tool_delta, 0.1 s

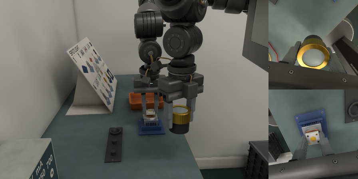R 44 343 707, 0 100 0, -100 0 -3, 29. L 110 288 529, 0 100 1, 88 0 48, 59. Base. Camera 414, -1 35 94, 100 3 0

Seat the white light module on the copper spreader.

R500500505500500500471 L500500500500500500490 B500500500
